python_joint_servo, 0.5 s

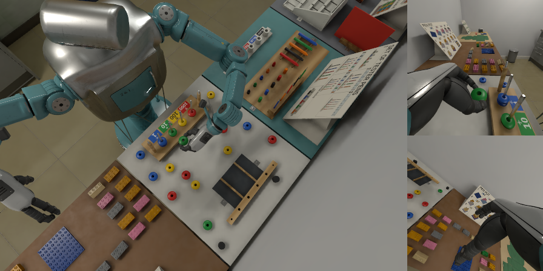R joints 30 114 25 105 113 -88 24, 394 -408 1218, 0 0 -100, 100 0 0, 96, tips 15 -12 123, 21 106 124, 4 106 125. L joints 80 28 -62 91 108 -70 6, 462 0 959, -56 -30 -77, -47 88 0, 19, tips 16 -22 124, 15 -68 125, 6 -45 64. Torso joints 219. Base. Camera 709 -135 1882, -22 21 -95, 68 73 1
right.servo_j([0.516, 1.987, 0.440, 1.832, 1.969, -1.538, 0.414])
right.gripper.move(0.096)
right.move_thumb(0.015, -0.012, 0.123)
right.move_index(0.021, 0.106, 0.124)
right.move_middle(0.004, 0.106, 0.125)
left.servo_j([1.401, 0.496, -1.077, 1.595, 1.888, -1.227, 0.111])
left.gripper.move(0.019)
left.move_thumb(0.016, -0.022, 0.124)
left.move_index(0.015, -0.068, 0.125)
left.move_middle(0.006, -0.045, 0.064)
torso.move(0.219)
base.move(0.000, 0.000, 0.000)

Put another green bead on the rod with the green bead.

right.servo_j([0.516, 1.988, 0.441, 1.830, 1.969, -1.539, 0.413])
left.servo_j([1.454, 0.578, -1.055, 1.885, 1.957, -1.238, 0.278])
left.gripper.move(0.004)
left.move_thumb(0.016, -0.032, 0.122)
left.move_index(0.016, -0.059, 0.123)
left.move_middle(0.006, -0.045, 0.063)
